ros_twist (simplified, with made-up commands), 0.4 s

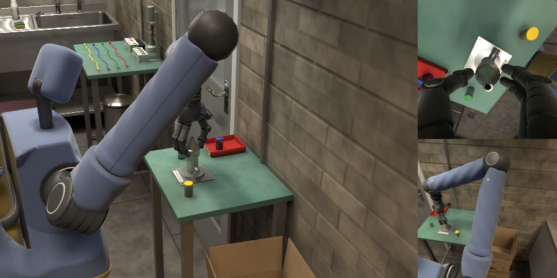R 543 67 995, 0 0 -100, -94 -33 0, 57, tips 0 -40 176, 15 39 178, -15 39 178. Camera -115 -1372 1789, 40 81 -43, 90 -45 1

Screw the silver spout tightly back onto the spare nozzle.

twist: {linear: {x: 0.000, y: 0.000, z: 0.000}, angular: {x: -0.01, y: 0.00, z: 1.86}}
gripper: {position: 0.057}
thumb: {thumb_x: 0.000, thumb_y: 0.000, thumb_z: 0.000}
index: {index_x: 0.000, index_y: 0.000, index_z: 0.000}
middle: {middle_x: 0.000, middle_y: 0.000, middle_z: 0.000}
